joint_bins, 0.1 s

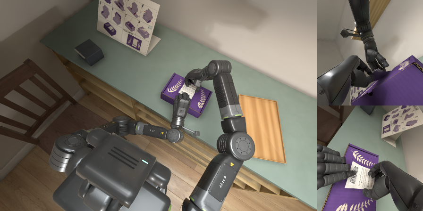R joints 103 9 -80 51 98 -78 -31, 631 -11 900, -7 -20 -98, 30 93 -21, 43, tips 15 17 125, 21 76 126, 4 75 125, -12 76 122, -27 78 110. L joints 48 1 -65 100 -66 -91 62, 565 2 902, 84 36 -41, -41 -8 -91, 0, tips 16 -41 124, 17 -51 125, 6 -46 63, -10 -43 56, -22 -42 51. Torso joints 174. Base. Camera 158 -49 1602, 37 17 -91, 53 -85 5

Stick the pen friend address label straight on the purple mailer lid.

127 128 128 129 127 129 128 114 128 128 128 128 128 128 128 128 128 128 128 128 128 128 128 128 128 128 128 128 128 128 0 128 128 128 128 128 128 128 128 128 128 128 128 128 128 128 128 128 128 128
